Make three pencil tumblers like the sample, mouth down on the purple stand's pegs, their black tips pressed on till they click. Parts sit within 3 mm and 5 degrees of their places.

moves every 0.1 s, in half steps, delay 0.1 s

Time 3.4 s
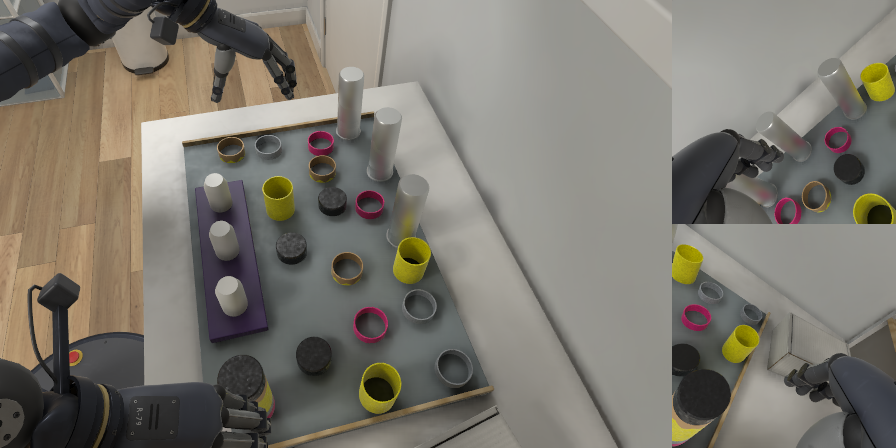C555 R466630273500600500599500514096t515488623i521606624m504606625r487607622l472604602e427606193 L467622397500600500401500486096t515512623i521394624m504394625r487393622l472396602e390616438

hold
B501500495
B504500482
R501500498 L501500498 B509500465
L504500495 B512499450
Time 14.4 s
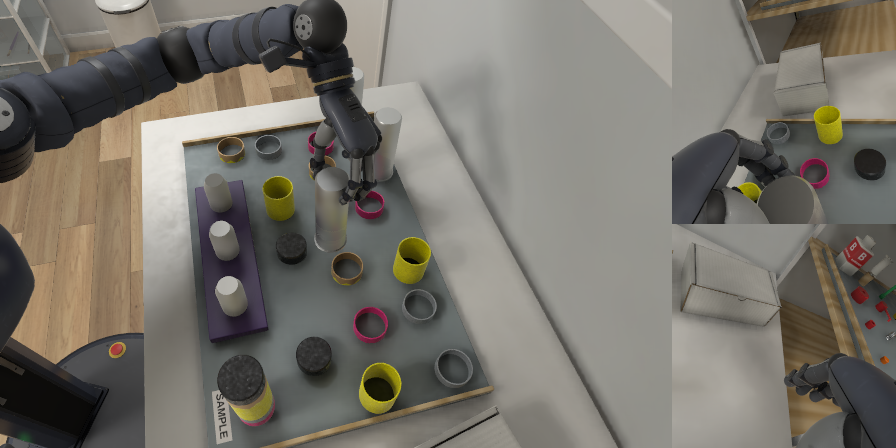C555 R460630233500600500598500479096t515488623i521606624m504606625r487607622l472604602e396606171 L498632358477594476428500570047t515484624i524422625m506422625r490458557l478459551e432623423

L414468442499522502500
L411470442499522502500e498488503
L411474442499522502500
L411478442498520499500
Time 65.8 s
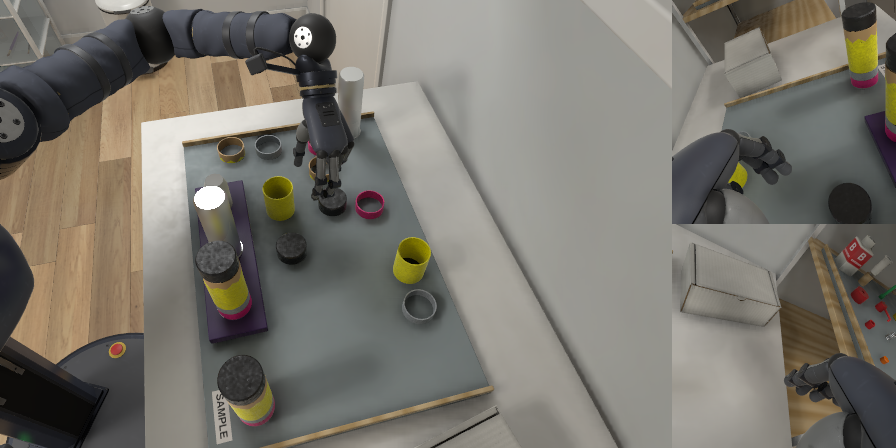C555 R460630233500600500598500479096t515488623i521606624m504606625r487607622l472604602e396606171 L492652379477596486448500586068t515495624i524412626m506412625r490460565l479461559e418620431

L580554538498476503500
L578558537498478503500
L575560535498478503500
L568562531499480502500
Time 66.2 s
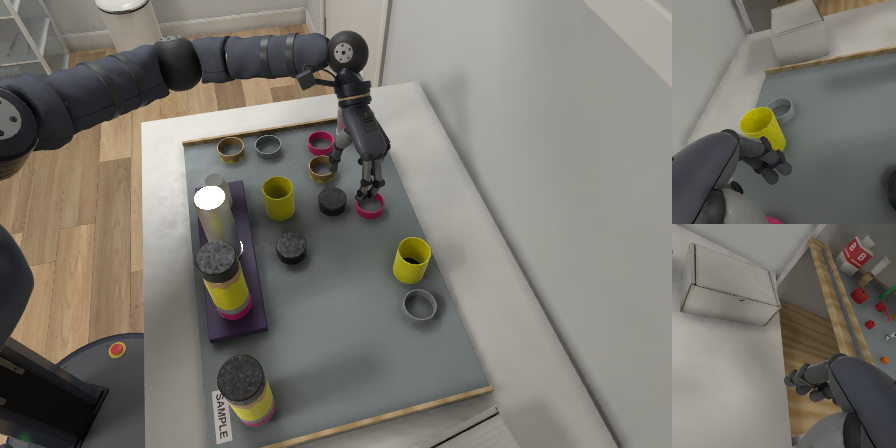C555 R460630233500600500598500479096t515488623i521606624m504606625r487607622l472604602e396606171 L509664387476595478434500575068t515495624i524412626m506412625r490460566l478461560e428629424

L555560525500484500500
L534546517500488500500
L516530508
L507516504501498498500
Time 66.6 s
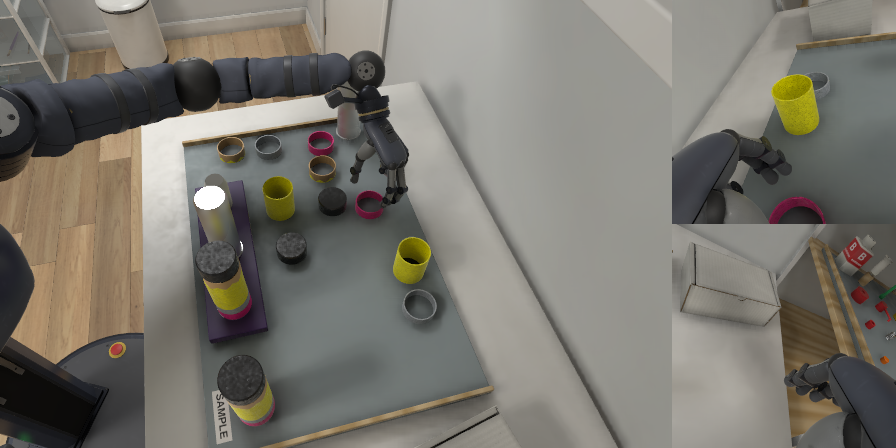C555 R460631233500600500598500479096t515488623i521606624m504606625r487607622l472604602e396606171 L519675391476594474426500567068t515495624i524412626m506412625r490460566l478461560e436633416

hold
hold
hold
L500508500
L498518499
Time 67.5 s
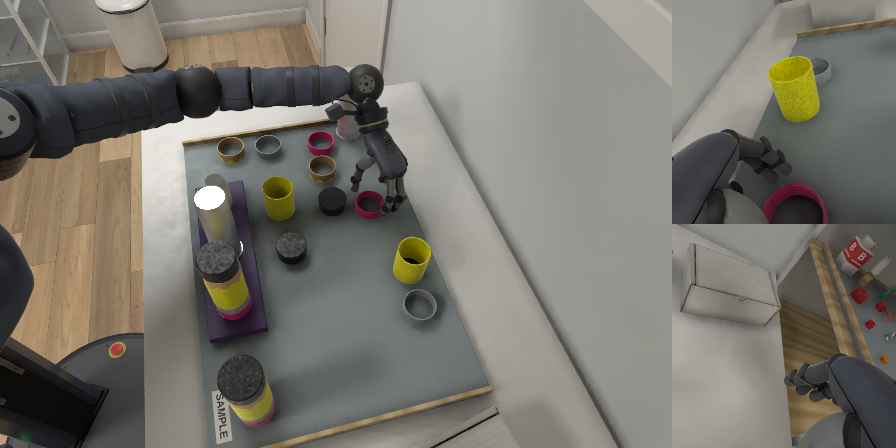C555 R460630233500600500598500479096t515488623i521606624m504606625r487607622l472604602e396606171 L520683391477594475426500567066t516494624i524413626m506413625r490460566l478461560e437637414

Lt499495500i500504500m500505500
Lt499500500i500499500m500505500
Lt500497500i499503500m500501500
Lt501492499i499506499m500502499r500500498l501500498
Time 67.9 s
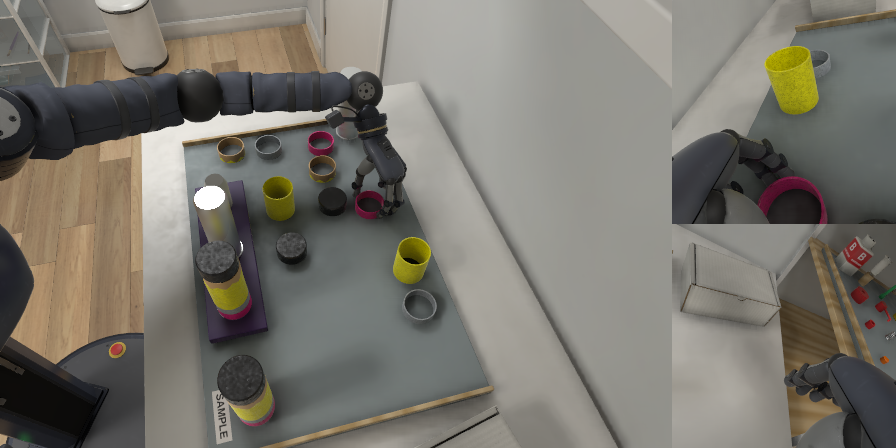C555 R460630233500600500598500479096t515488623i521606624m504606625r487607622l472604602e396606171 L520686391477594475426500567056t515490624i524419626m506419625r490460566l478461560e437638413

Lt501486499i499508499m500504499r500500497
Lr500500497l501499497
L500498500t501486499i499509499m500506499r500500497
L498486499r500500497l501500498e497488508
L492470497500502500500r500500497l500500498
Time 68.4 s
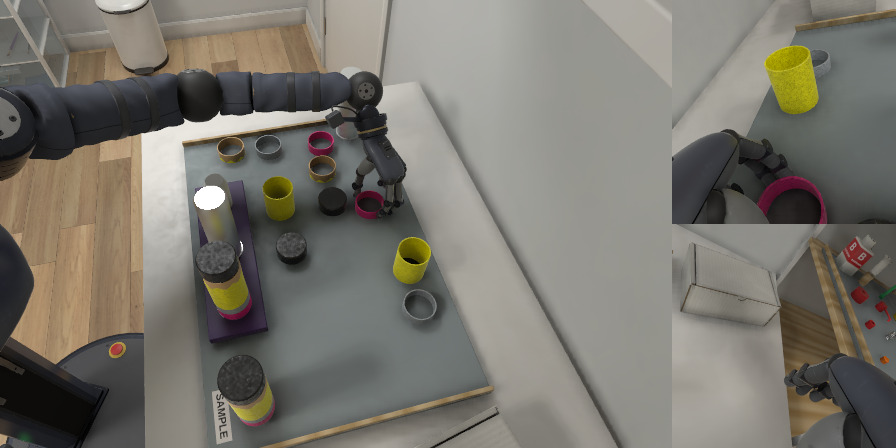C555 R460630233500600500598500479096t515488623i521606624m504606625r487607622l472604602e396606171 L520686391477594475426500567053t515488624i524420625m506420625r490460562l479460556e437638413

L476448490500506500500
L458430481500510500500r500500497l500500498
L441422473500514500500
L432422469500516500500r500499498l500499498
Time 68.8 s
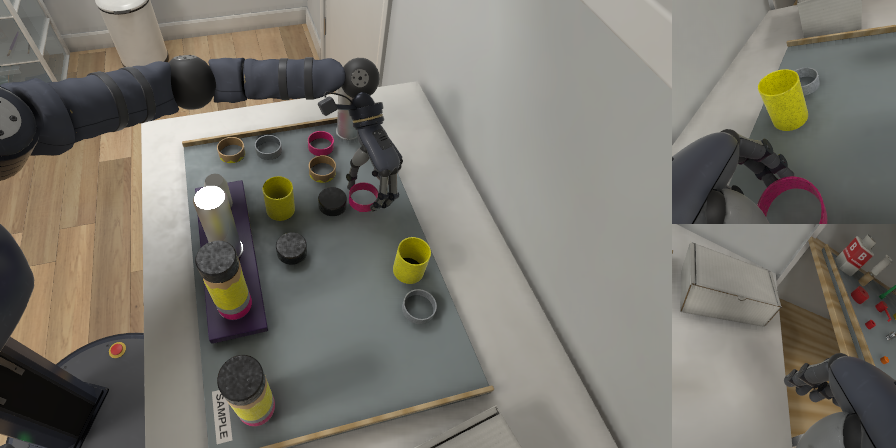C555 R460631233500600500598500479096t515488623i521606624m504606625r487607622l472604602e396606171 L515675389476594476429500570053t515488624i524420625m506420625r491460559l479460554e433633419

L427426466499516502500
L425428465499518502500
L423432464499520502500r499499499l500499499
L422432463497520501500
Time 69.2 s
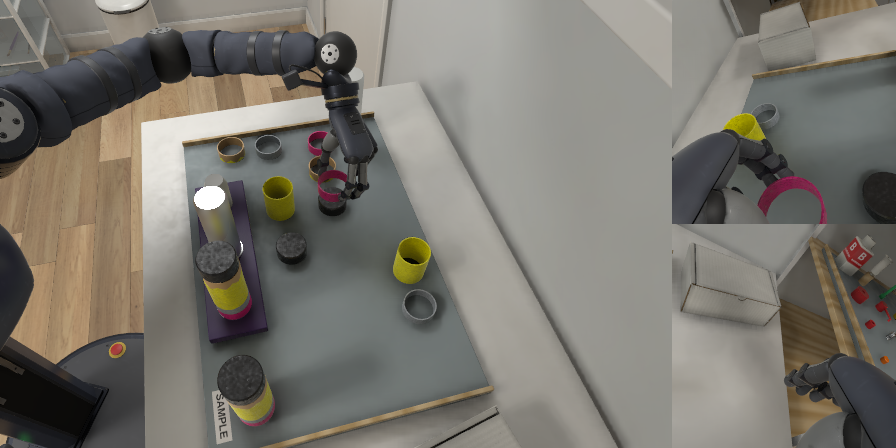C555 R460630233500600500598500479096t515488623i521606624m504606625r487607622l472604602e396606171 L499659382473594480438500579053t515488624i524420625m506420625r491459557l479459552e423626428

L420434462497520501500
L419438464499520502500r500498499
L417440463499518502500
L417442460499518502500
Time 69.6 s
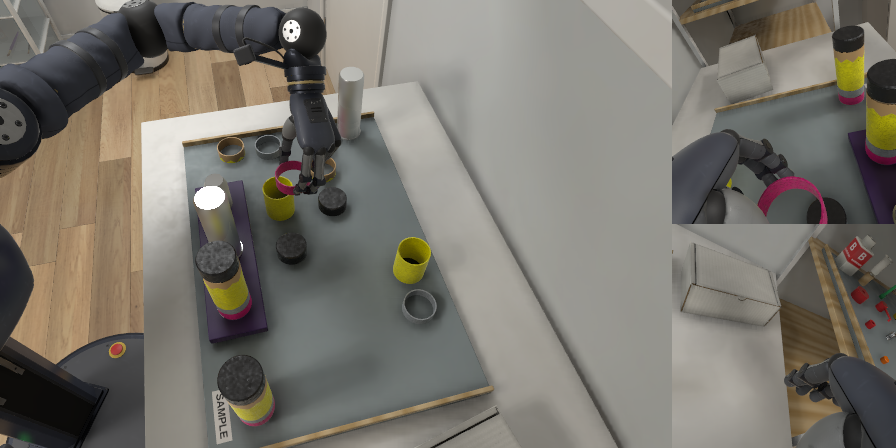C555 R460630233500600500598500479096t515488623i521606624m504606625r487607622l472604602e396606171 L481645374471594484451500587053t515488624i524420625m506420625r490458556l478458551e414616433

L413448458500518500500
L412458459498516499500
L417478463497514501500e454446509
L427498466499512502500
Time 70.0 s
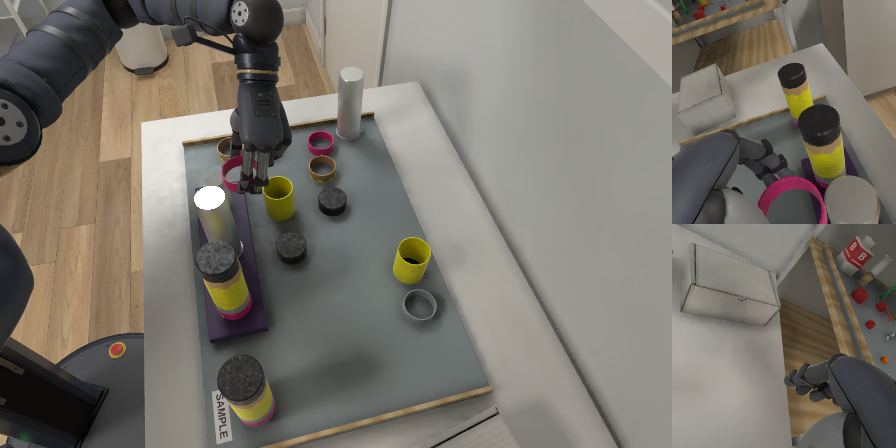C555 R460631233500600500598500479096t515488623i521606624m504606625r487607622l472604602e396606171 L462634365469594488463499593053t515488624i524420625m506420625r490457556l478458551e405603437

L456516480499508502500
L484524492
L497516498
L500506500
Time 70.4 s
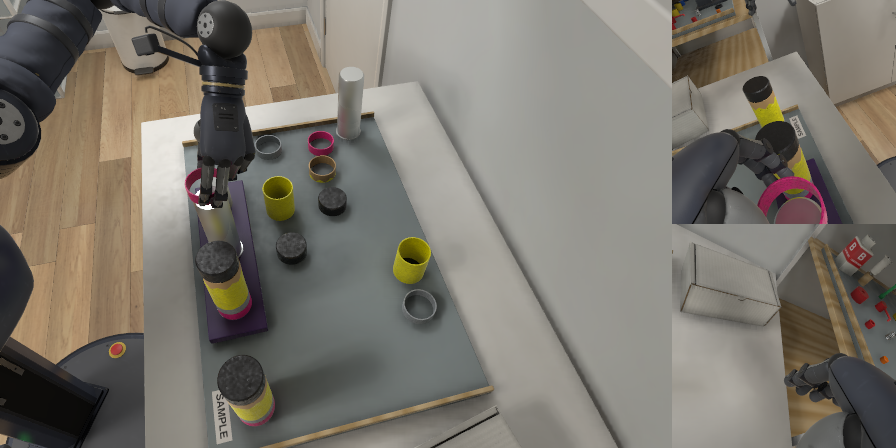C555 R460630233500600500598500479096t515488623i521606624m504606625r487607622l472604602e396606171 L451636361468594490469499595053t515488624i524420625m506420625r490457556l478458551e399597437

hold
hold
L501512498
L501524498
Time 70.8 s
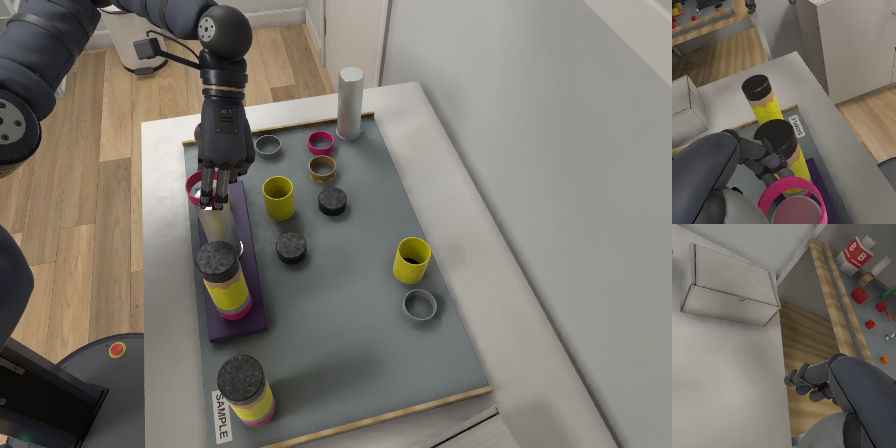C555 R460630233500600500598500479096t515488623i521606624m504606625r487607622l472604602e396606171 L451637361467594490469500595053t515488624i524420625m506420625r490457556l478458551e399597437

L500536500
L500548500501500503500
L502568501497500512500
L506584501492500524500
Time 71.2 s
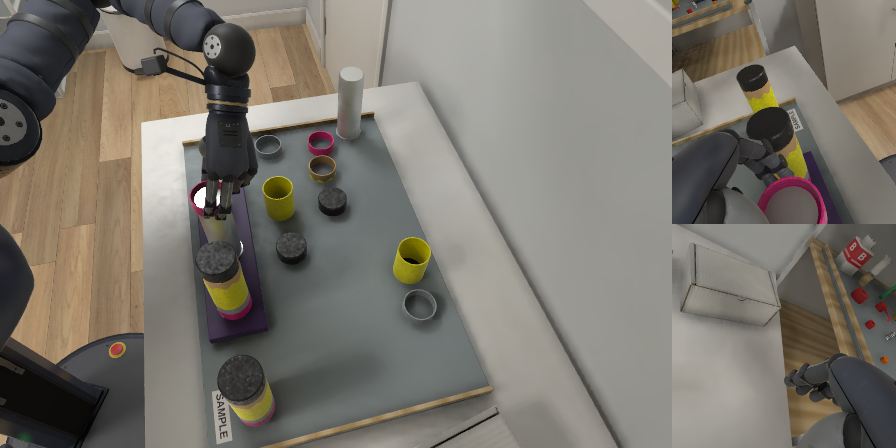C555 R460630233500600500598500479096t515488623i521606624m504606625r487607622l472604602e396606171 L451645360466594490469499595053t515488624i524420625m506420625r490457556l478458551e400598437

L506594501491500525500
L503596502492500521500
L502594501495500511500
L500588500
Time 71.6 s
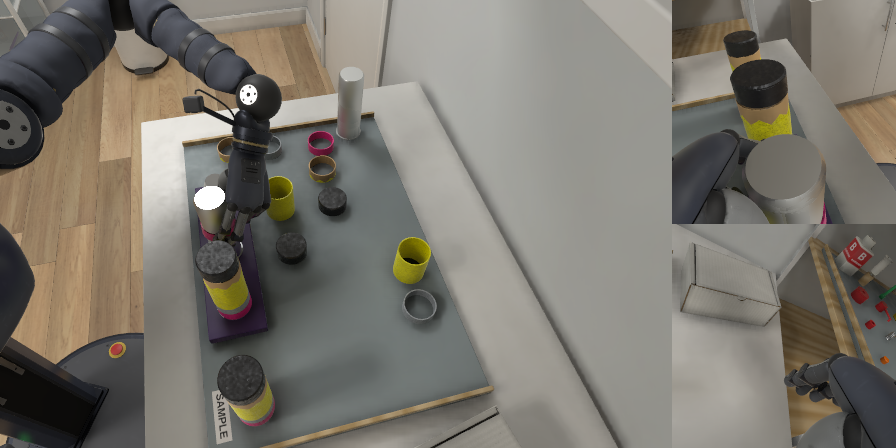C555 R460631233500600500598500479096t515488623i521606624m504606625r487607622l472604602e396606171 L451664360451586484469500595053t515488624i524420625m506420625r490457556l478458551e407608436

L500564500
L500540500
L500520500
hold
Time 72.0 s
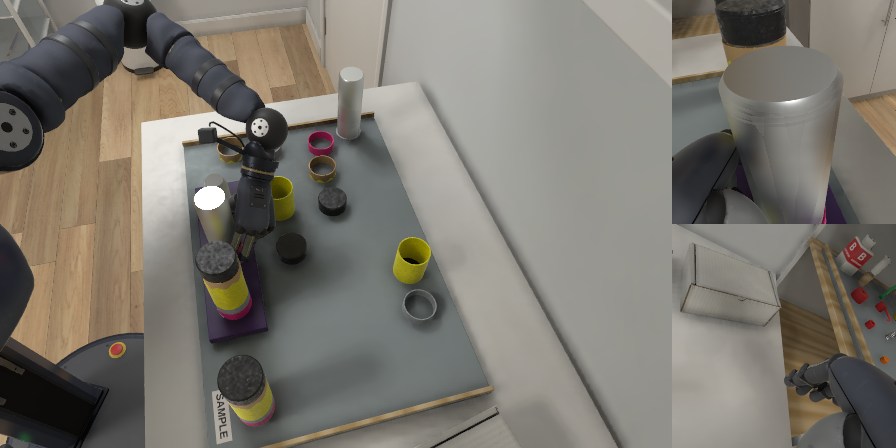C555 R460630233500600500598500479096t515488623i521606624m504606625r487607622l472604602e396606171 L451679360449585484469500595053t515489624i524420625m506420625r490457556l478458551e410615435

hold
hold
L500502500t501489499i500506500m500503500
Lt500496500i500502500m500501500
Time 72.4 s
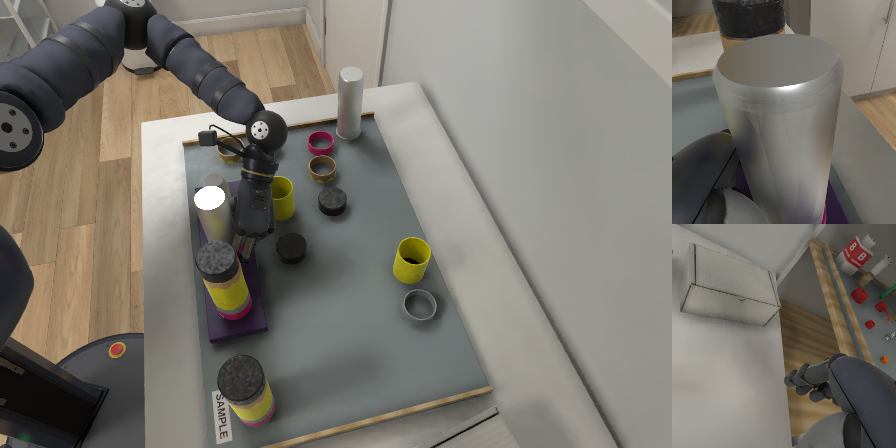C555 R460630233500600500598500479096t515488623i521606624m504606625r487607622l472604602e396606171 L451680360450585484469500595053t516489624i524420625m506420625r490457556l478458551e410615435

Lt500501500i500499500m500499500
L502498501t500502500i500498500m500498500
L511492505t500503500i500497500m500497500
L525484509t500504500i500496500m500496500
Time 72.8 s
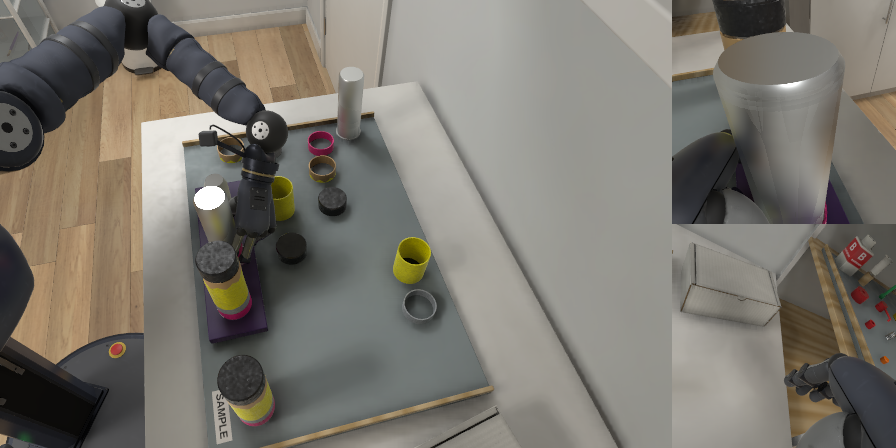C555 R460630233500600500598500479096t515488623i521606624m504606625r487607622l472604602e396606171 L452680361450585484469500595057t516491624i524418626m506418625r490457556l478458551e410615435

L547474515t500504500i500494500m500494500r500502504l500501501
L567466518501498498500t499503500r500501503l501502505
L581468506502490497500r500502507l500501504
L592474489503484492500r500500504l500501502
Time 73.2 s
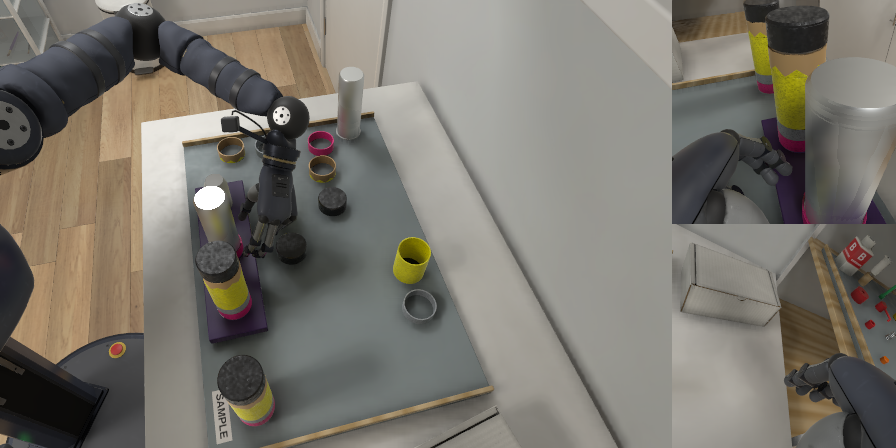C555 R460630233500600500598500479096t515488623i521606624m504606625r487607622l472604602e396606171 L464674364451585483467500594067t515495624i524412626m506412625r490458559l479460554e413620433

L596480478505480489500r500500504l500500502
L599484470506476487500r500500502
L600488464508474486500r500500502e553524464
L600490461508472486500t500499500l500500502
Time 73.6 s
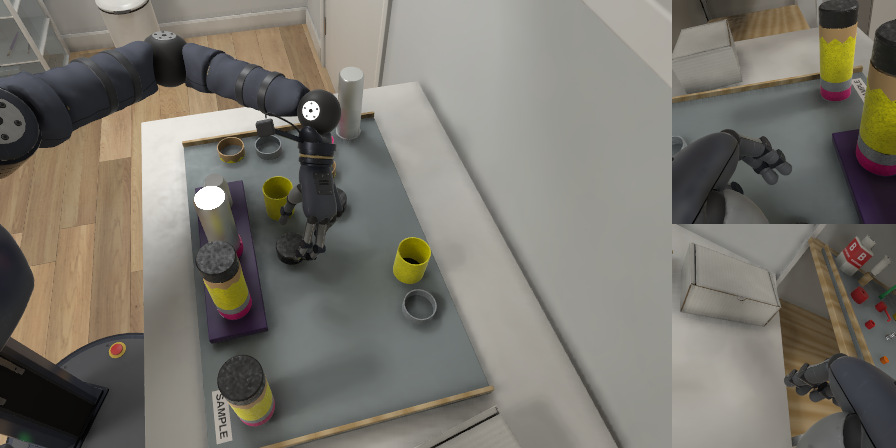C555 R460630233500600500598500479096t515488623i521606624m504606625r487607622l472604602e396606171 L486670358461589479452499588068t515495624i524412626m506412625r490459564l478460557e423629427

L601492459510470485500r500501501
L599496458510470485500r500501501
L597500457510470485500l501500501
L598504455511472486500
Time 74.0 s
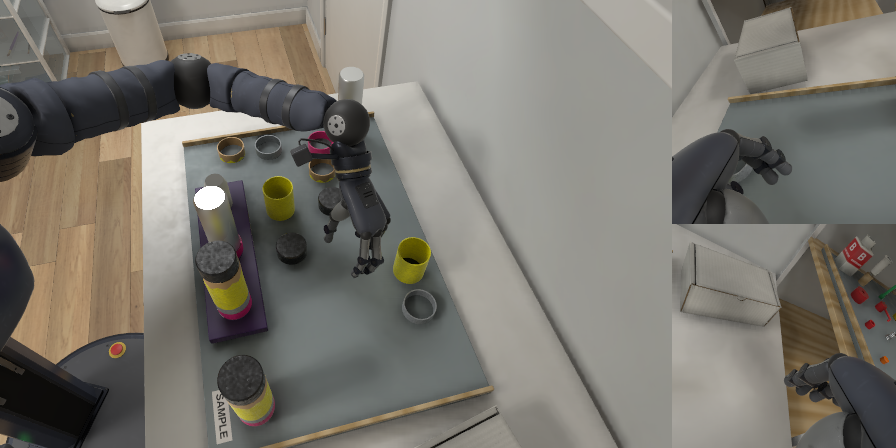C555 R460630233500600500598500479096t515488623i521606624m504606625r487607622l472604602e396606171 L508669349474594478434499575068t515495624i524412626m506412625r490460566l478460559e436633417

L597508454512472489500
L595512453512474489500
L591520456511478490500e548496434
L581528461508480491500
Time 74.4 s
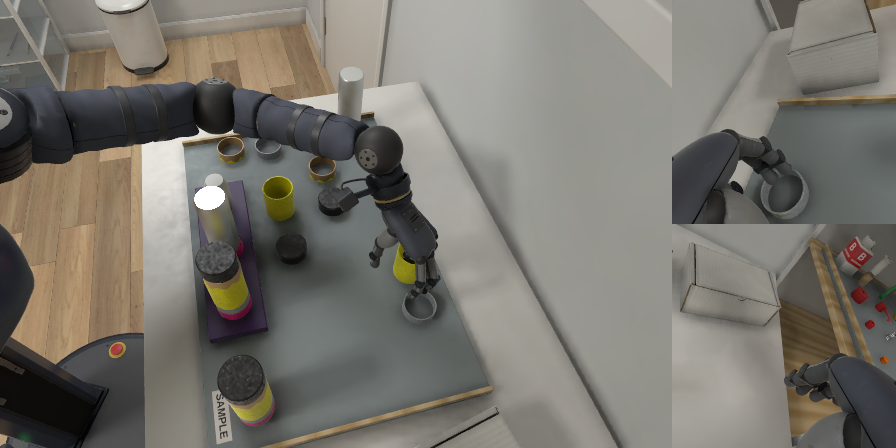C555 R460630233500600500598500479096t515488623i521606624m504606625r487607622l472604602e396606171 L530671339486597482420499561068t515495624i524412626m506412625r490460566l479460559e448635403

L553530476507486493500
L524528489505492496500
L508518498
hold
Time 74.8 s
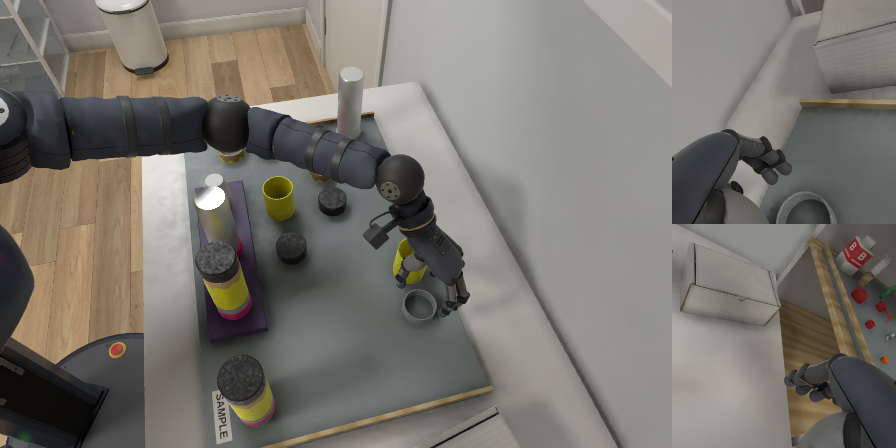C555 R460631233500600500598500479096t515488623i521606624m504606625r487607622l472604602e396606171 L540676334490598485415499553068t515495624i524412626m506412625r490460566l479460559e455635392

hold
hold
L498510499
L500520500
L500532500
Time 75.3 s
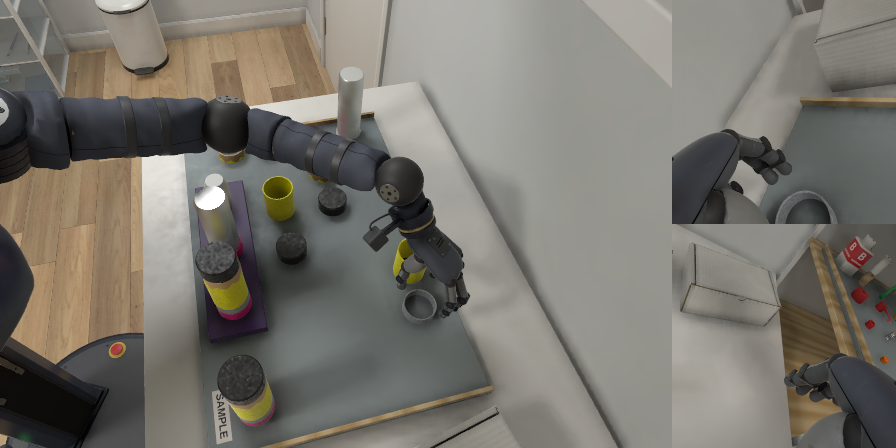C555 R460630233500600500598500479096t515488623i521606624m504606625r487607622l472604602e396606171 L540678334491598485415500553068t515495624i524412626m506412625r490460566l479460559e455635392

L500538500t500496500i500503500m500504501
L500534500t500495500i500510500m500505501
L500522500t500495500m500505500
L500510500t500495500i500504500m500505500
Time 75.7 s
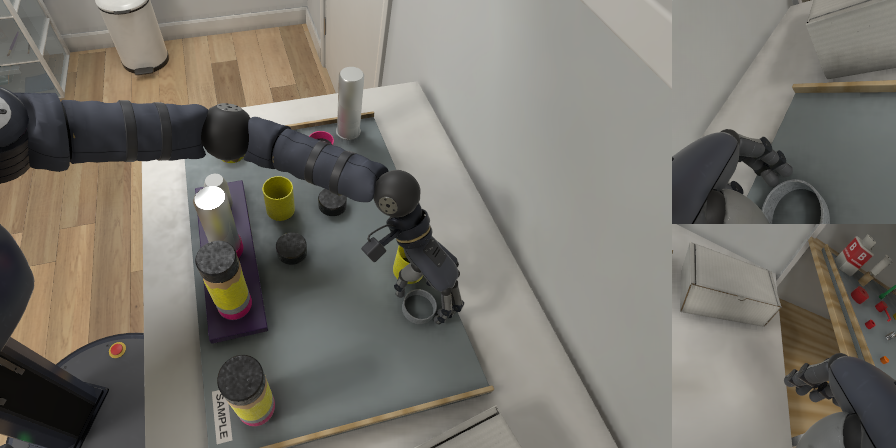C555 R460630233500600500598500479096t515488623i521606624m504606625r487607622l472604602e396606171 L540685334490598485415500553061t515492624i524416626m506415626r490460566l479460559e454638391

Lt499500500m500502500
Lt500496500i499503500m500502500
Lt501490499i499506499m500503499r500500497l500500498
Lt501487499i499507499m500505499
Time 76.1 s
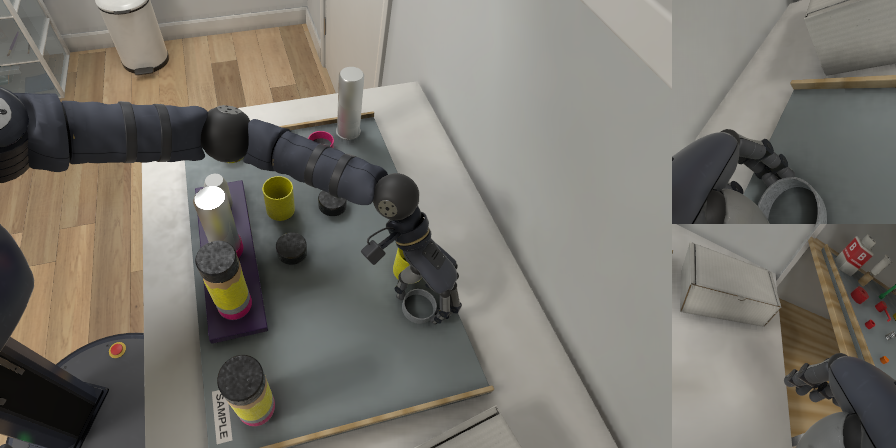C555 R460630233500600500598500479096t515488623i521606624m504606625r487607622l472604602e396606171 L540686334491598485415500553055t515490624i524420626m506419626r490460566l479460559e454639391

Lr500500497l501500497
L500498500t501486499i499509499m500507499r500500497
L500486500r500500497l501500498
L497470501500502500500r500500497l500500498
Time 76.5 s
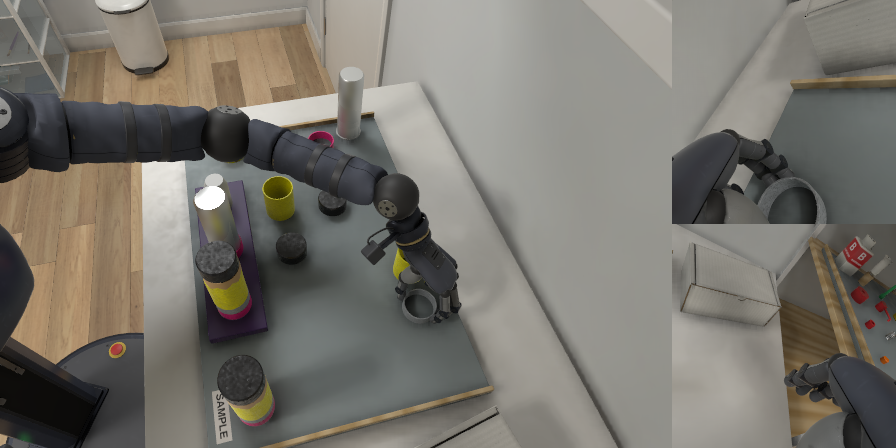C555 R460630233500600500598500479096t515488623i521606624m504606625r487607622l472604602e396606171 L540686334491598485415500553053t515488624i524421625m506420625r490460561l479460556e454639391

L489446503500506500500r500500497l500500498
L480426506500510500500
L462418512500514500500r500499498l500499498
L446418516500516500500
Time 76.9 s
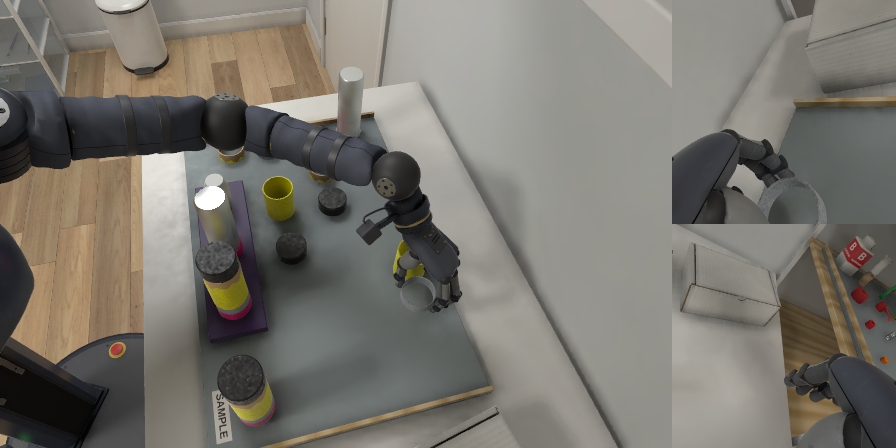C555 R460630233500600500598500479096t515488623i521606624m504606625r487607622l472604602e396606171 L537673335490599486418500558053t515489624i524421625m506420625r491460559l479460553e454635394

L435422518500518500500e475468555
L428430521499518502500r499499499l500499499
L422438522499518502500
L417444524499520502500
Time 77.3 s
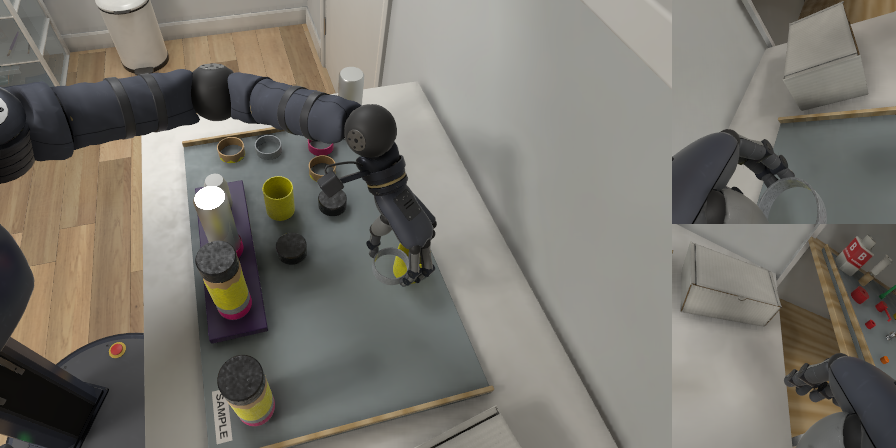C555 R460630233500600500598500479096t515488623i521606624m504606625r487607622l472604602e396606171 L522657340489599487427501568053t515489624i524421625m506420625r490459557l478459552e448629405

L412448523499522502500r500499499
L411452525501522503500
L409458526501522503500
L409462526499522502500
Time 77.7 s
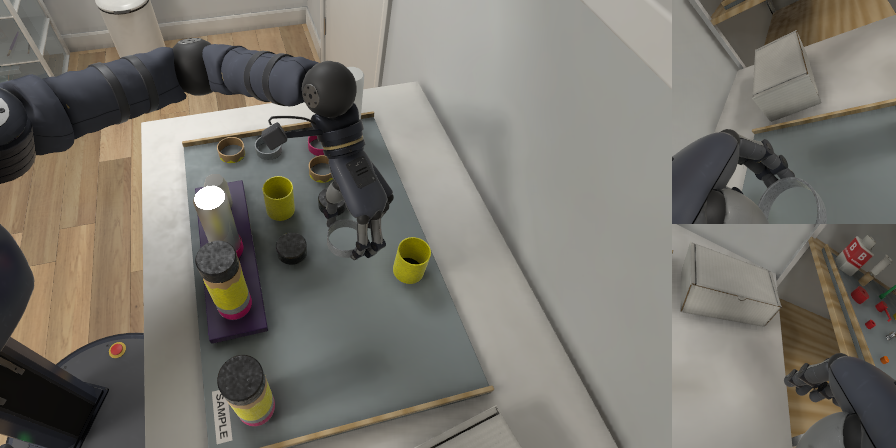C555 R460630233500600500598500479096t515488623i521606624m504606625r487607622l472604602e396606171 L503645345487599490438500579053t515489624i524421625m506420625r490458556l478458551e439625417

L406464526499522502500
L405468528499520502500
L403472527499520502500
L403476527501520503500
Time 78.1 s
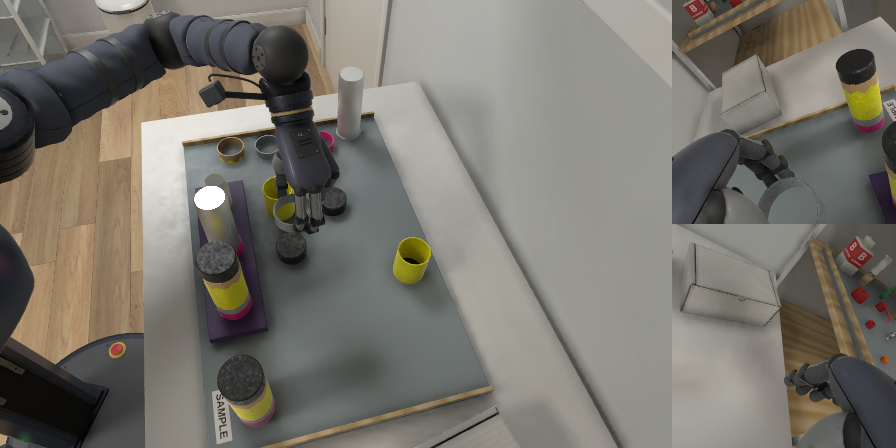C555 R460630233500600500598500479096t515488623i521606624m504606625r487607622l472604602e396606171 L482638351486599491451501587053t515489624i524421625m506420625r490458556l478458551e427619427

L403480527501518503500
L403486527499518502500
L409496526499516502500
L420504523499512502500e406436519
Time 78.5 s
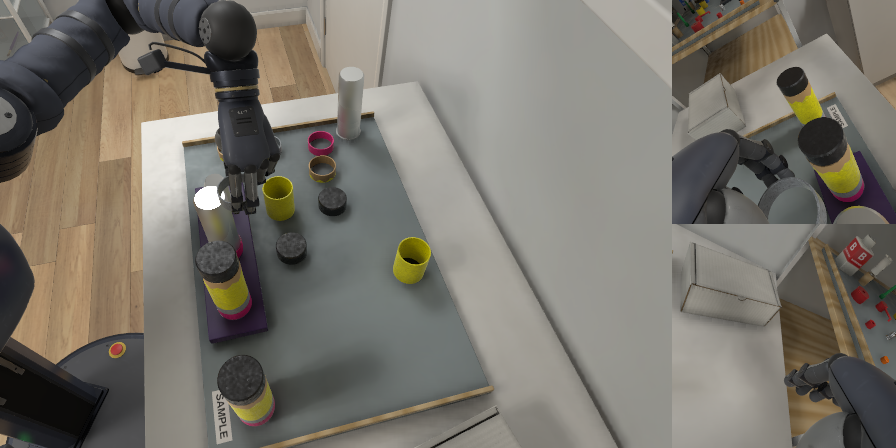C555 R460630233500600500598500479096t515488623i521606624m504606625r487607622l472604602e396606171 L461634357484599494464500593053t515489624i524421625m506420625r490458556l478458551e409608436

L446514516499508502500e434456508
L472518506e466478502
L491512504499502502500e488494500
L499504502
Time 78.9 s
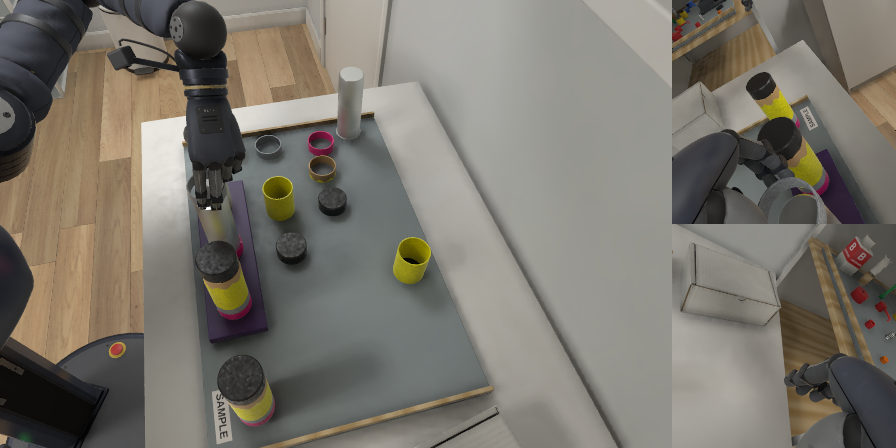C555 R460630233500600500598500479096t515488623i521606624m504606625r487607622l472604602e396606171 L450637360484599495469500595053t515489624i524421625m506420625r490458556l478458551e394598438

hold
hold
L500510500
L499524497502500501500
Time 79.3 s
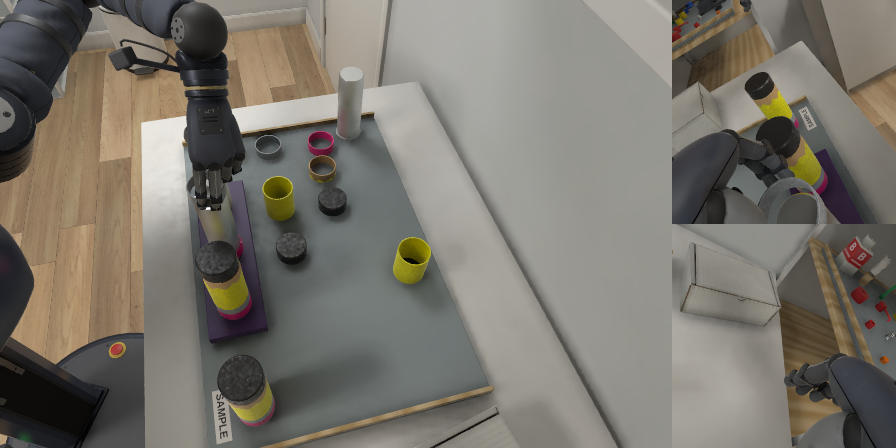C555 R460630233500600500598500479096t515488623i521606624m504606625r487607622l472604602e396606171 L450637360484598494469500595053t515489624i524421625m506420625r490458556l478458551e394598438

L498534499
L500540500499500502500
L502546501495500511500
L504550500493500522500
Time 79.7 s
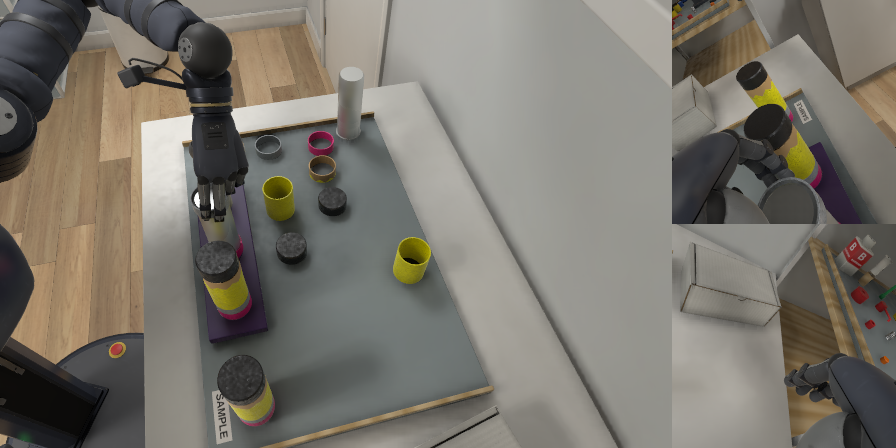C555 R460630233500600500598500479096t515488623i521606624m504606625r487607622l472604602e396606171 L450645360481598494469500595053t515489624i524421625m506420625r490458556l478458551e394597438

L506552501491500530500t500486499i500508499r500499500
L508554503489500533500
L505554503489500533500
L503556502491500530500
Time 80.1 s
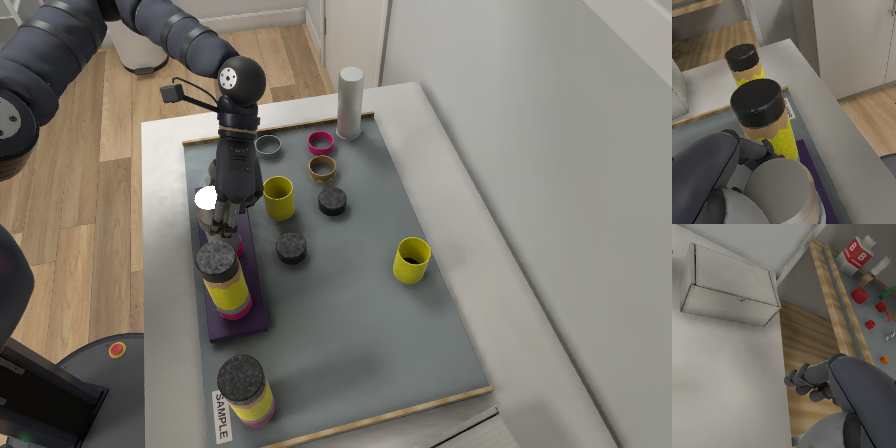C555 R460630233500600500598500479096t515488623i521606624m504606625r487607622l472604602e396606171 L451657360459590487469500595053t515489624i524422625m506420625r490457556l478458551e402603437

L502568501496500518500
L502574501
L502558501
L500536500
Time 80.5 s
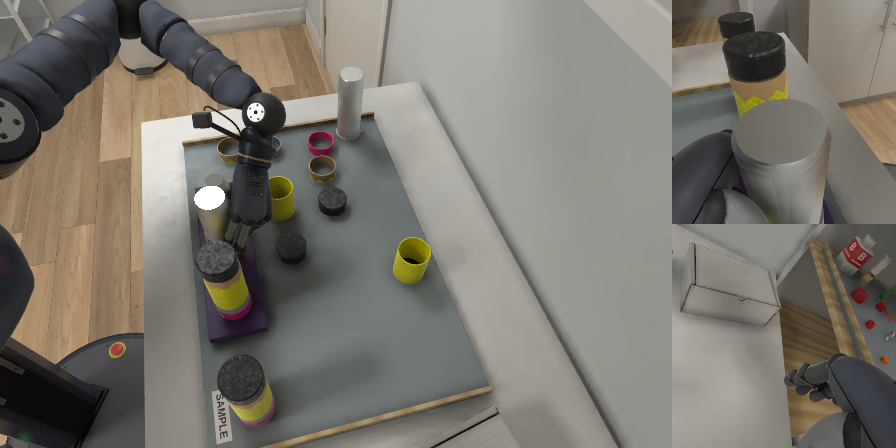C555 R460630233500600500598500479096t515488623i521606624m504606625r487607622l472604602e396606171 L451671360449585484469499595052t515488624i525422625m506420625r490457556l478458551e408610436

L500518500
hold
hold
L500500500
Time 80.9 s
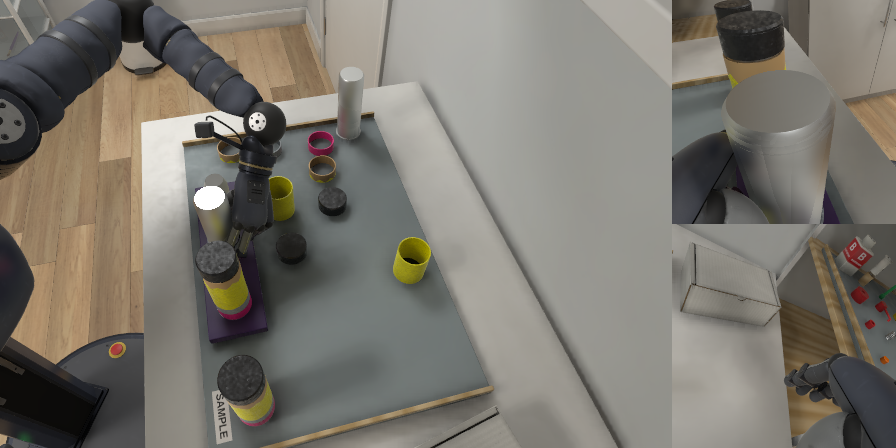C555 R460630233500600500598500479096t515488623i521606624m504606625r487607622l472604602e396606171 L451675360449585484469499595053t515489624i525422625m506420625r490457556l478458551e409612435

Lt501489499i499505499m500504499
Lt500496500i500502500m500502500
L502502501t500501500i500499500m500499500
Lt500502500i500498500m500498500
L502498501t500503500i500497500m500497500
L512492503t500504500i500496500m500496500
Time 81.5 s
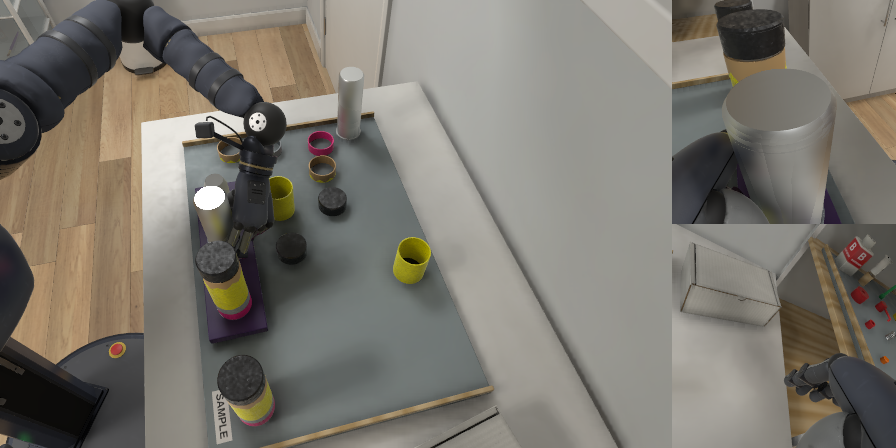C555 R460630233500600500598500479096t515488623i521606624m504606625r487607622l472604602e396606171 L451675360450585484469499595056t515490625i525420625m506418625r490457556l478458551e409612435

L526484507t500505500i499492500m500494500r500501502l500501501
L549472516t500503500i499494500r500502506l501502505
L570464520498498499500t500501500r500501505
L589468513500490496500l500501503
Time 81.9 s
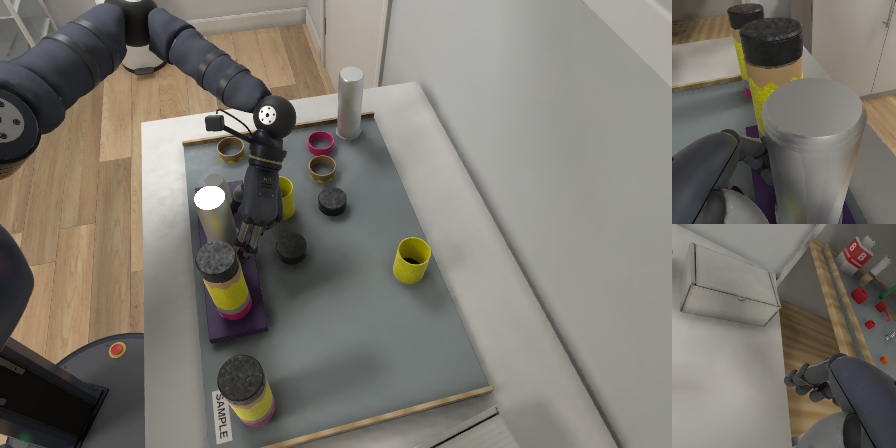C555 R460630233500600500598500479096t515488623i521606624m504606625r487607622l472604602e396606171 L457671362450585484469499595067t515495625i524412625m507412625r490459559l478460553e412614435

L601474504503484495500r500500502l500500502
L606480496504480493500r500500502
L607486491504478490500r500500502l500500502e555522468
L607490487504478490500r500500502l500500502
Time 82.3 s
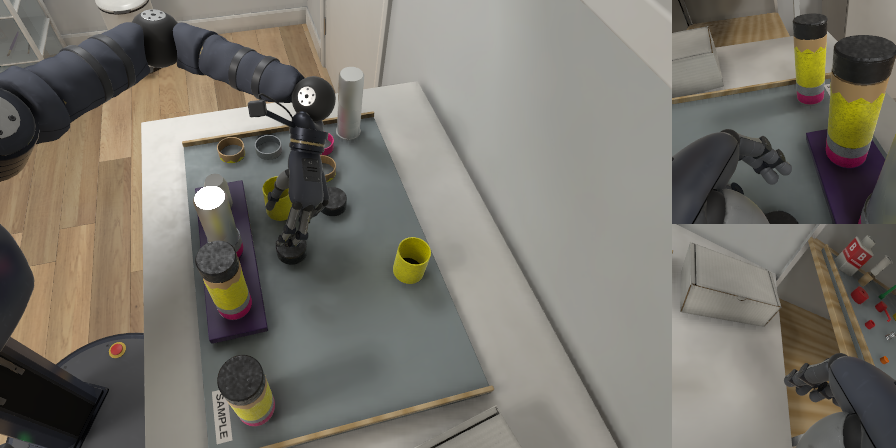C555 R460630233500600500598500479096t515488623i521606624m504606625r487607622l472604602e396606171 L479666364455587480459500591068t515495625i524412625m506412625r490459563l479461557e422622429

L608490485505476492500
L608494485506474490500r500501501
L607496484506474490500r500501501
L608496482506476490500
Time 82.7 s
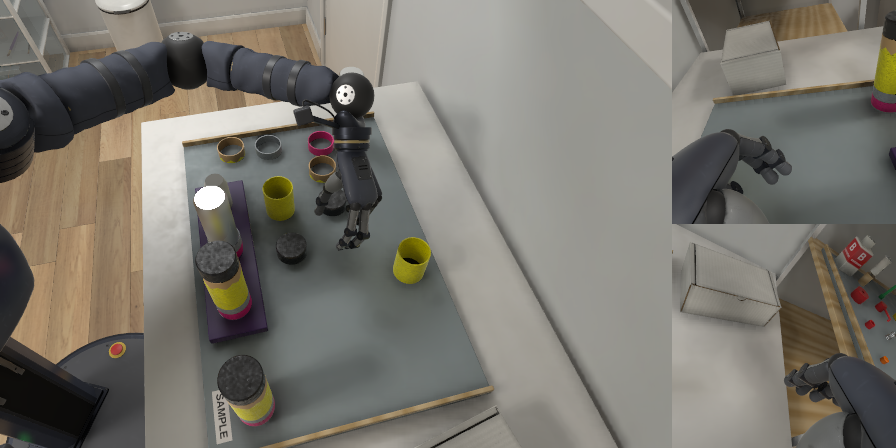C555 R460630233500600500598500479096t515488623i521606624m504606625r487607622l472604602e396606171 L503664360464590476443500582068t515495625i524412625m506412625r490459565l478461559e435626420

L608498482508476491500r500500501e559496443
L603502482507480493500e561488436
L593502483504484493500
L568506488503488495500
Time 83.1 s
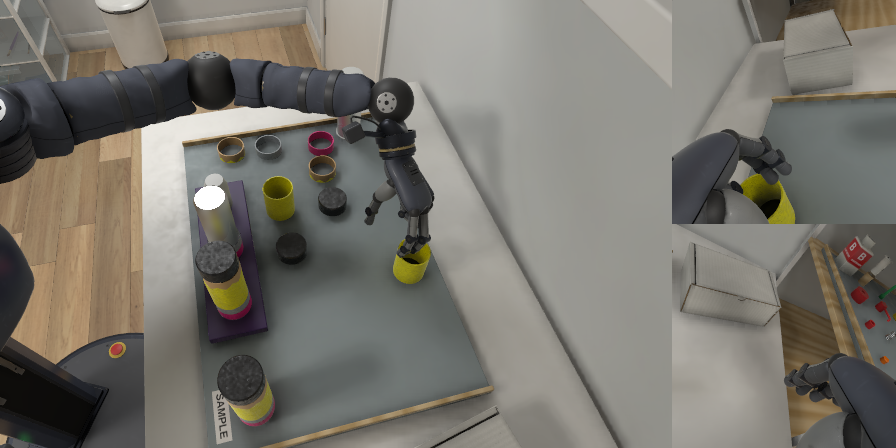C555 R460630233500600500598500479096t515488623i521606624m504606625r487607622l472604602e396606171 L527663356473593474430500572068t515495625i524412625m506412625r490460566l478461559e449625407

L542508493503492495500
L518506497
hold
hold
